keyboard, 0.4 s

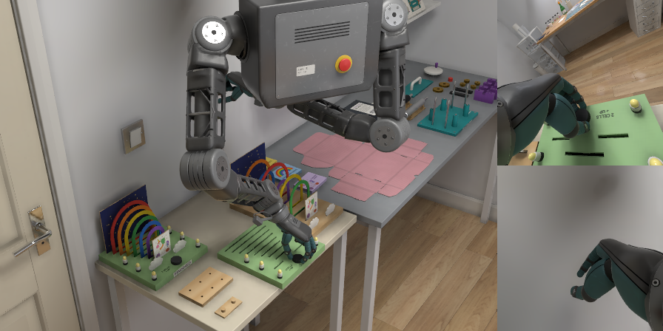R -120 841 1910, -74 61 27, -44 -75 49, 11, tips 15 29 124, 15 65 126, 6 44 74, -10 40 66. L 114 1206 1531, 0 100 1, -96 0 27, 25, tips 15 -27 124, 24 -65 125, 6 -68 125, -10 -43 56. Base. Camera 1244, -1 50 87, 100 3 0

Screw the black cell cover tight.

L> a1 w1 e31 x15
